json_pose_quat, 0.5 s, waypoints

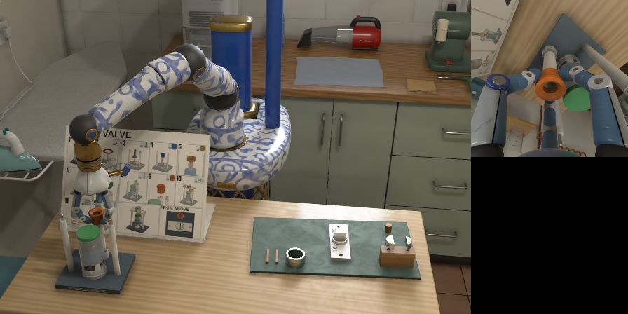R 572 -244 147, 1 -1 -100, 100 8 1, 26, tips 0 -20 145, 19 11 145, -17 10 146. Base. Camera 1836 308 1102, -85 -13 -51, -14 99 -1
{"arm": {"position": [0.572, -0.244, 0.147], "rotation": [0.008, 0.677, 0.736, 0.000], "gripper": 0.026, "thumb": [0.000, -0.020, 0.145], "index": [0.019, 0.011, 0.145], "middle": [-0.017, 0.010, 0.146]}, "base": [0.000, 0.000, 0.000]}

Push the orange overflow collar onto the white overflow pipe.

{"arm": {"position": [0.572, -0.244, 0.145], "rotation": [0.007, 0.677, 0.736, 0.000], "gripper": 0.039, "thumb": [0.000, -0.028, 0.145], "index": [0.026, 0.016, 0.146], "middle": [-0.025, 0.015, 0.146]}}
